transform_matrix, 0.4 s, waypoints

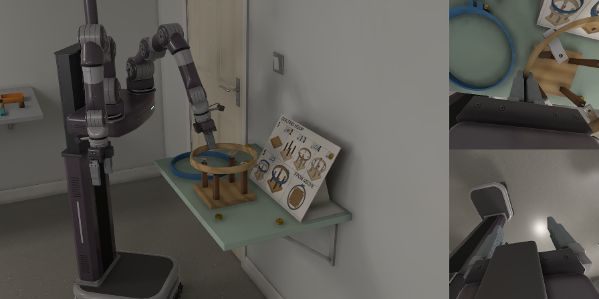R 117 -398 150, 0 0 -100, 0 -100 0, 94. L 444 -66 166, 21 13 -97, 59 -81 2, 9. Base. Camera 941 -2072 972, -20 91 -37, 98 21 -1
right matrix: 1.000 0.001 0.004 0.117 0.001 -1.000 0.004 -0.398 0.004 -0.004 -1.000 0.150; gripper: 0.094
left matrix: 0.779 0.590 0.213 0.444 0.576 -0.807 0.127 -0.066 0.247 0.024 -0.969 0.166; gripper: 0.009
base: 0.000 0.000 0.000

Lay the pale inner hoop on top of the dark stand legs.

right matrix: 1.000 0.001 0.005 0.117 0.001 -1.000 0.003 -0.398 0.005 -0.003 -1.000 0.150
left matrix: 0.778 0.589 0.218 0.444 0.577 -0.807 0.122 -0.066 0.248 0.031 -0.968 0.155; gripper: 0.000
